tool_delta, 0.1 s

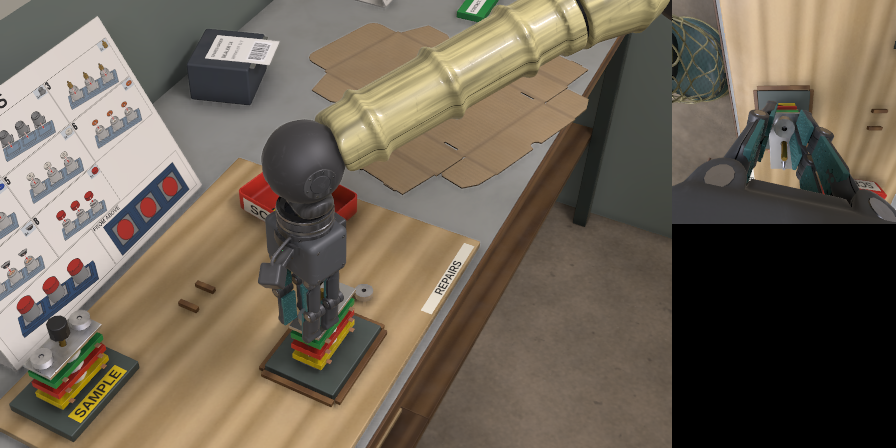R -40 851 771, -1 100 0, -70 0 72, 28. Camera 1774, -1 68 74, 100 1 0

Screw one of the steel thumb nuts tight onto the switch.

R499500500500500499508
